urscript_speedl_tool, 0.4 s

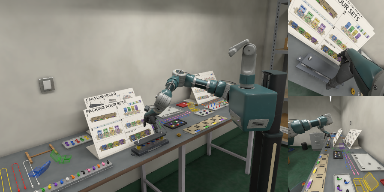R 13 538 1177, 0 100 1, -61 -1 79, 71, tips 15 -12 123, 15 104 124, 6 44 76, -10 40 66, -21 39 60. Base. Camera 668, -1 27 96, 100 5 0

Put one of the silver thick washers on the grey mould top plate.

speedl(in_tool([-0.057, -0.070, 0.003, 0.00, 0.00, 0.00]), a=5)
rq_move(121)
set_thumb([0.000, 0.038, 0.005])
set_index([0.001, -0.040, 0.003])
set_middle([0.000, 0.000, 0.000])
set_ring([0.000, 0.000, 0.000])
set_little([0.000, 0.000, 0.000])
set_base([0.000, 0.000, 0.000])
